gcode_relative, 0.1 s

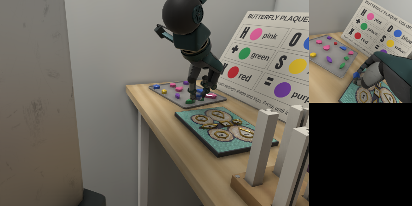R 416 -122 58, 15 18 -97, 76 -65 0, 9, tips 15 29 125, 16 61 125, 6 44 66. Base. Camera -175 -226 262, 87 33 -37, 37 -93 3

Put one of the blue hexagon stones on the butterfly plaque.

G91 G1 X-12.5 Y-5.3 Z-1.3 A0.0 B-0.1 C-1.8 S0.0
